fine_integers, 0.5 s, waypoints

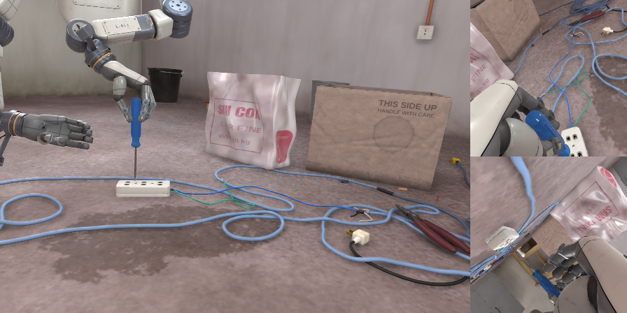R 391 -25 122, 74 67 3, -64 72 -28, 50, tips 15 14 124, 21 79 125, 4 79 125, -12 80 122, -27 82 109. L 428 122 195, 26 10 -96, 9 -99 -8, 10, tips 15 -34 123, 21 -57 126, 4 -61 124, -13 -52 122, -28 -55 109. Camera 1246 157 329, -93 25 -26, 24 97 7
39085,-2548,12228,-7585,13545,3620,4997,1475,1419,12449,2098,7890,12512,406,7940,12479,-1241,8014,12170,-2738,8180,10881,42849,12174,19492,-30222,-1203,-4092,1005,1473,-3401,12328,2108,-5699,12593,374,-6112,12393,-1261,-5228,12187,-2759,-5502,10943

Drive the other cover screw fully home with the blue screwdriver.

39080,-2560,12218,-7585,13545,3620,4988,1477,1402,12471,2095,7910,12513,408,7959,12484,-1244,7995,12167,-2737,8184,10879,43113,12206,19055,-30222,-1203,-4092,50,1654,-6302,11035,1987,-4213,11990,474,-4428,11533,-1261,-5204,12187,-2791,-5582,10940
